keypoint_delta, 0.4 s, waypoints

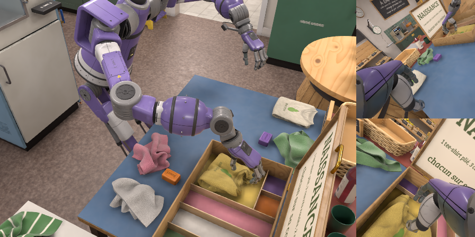R 222 826 668, -4 100 2, 89 5 -44, 55, tips 15 13 124, 21 80 125, 4 85 126, -12 81 122. L 322 739 1187, 9 99 -14, -55 16 82, 46, tips 15 -16 124, 21 -77 126, 4 -78 125, -13 -78 122. Base. Camera 1699, 0 66 75, 100 0 0

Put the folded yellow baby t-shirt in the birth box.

R480446525510504490506498502t500500500i500501500m500495500r500500500 L500500500497502504502500496t500500500i500500500m500501500r500500500 B500500500
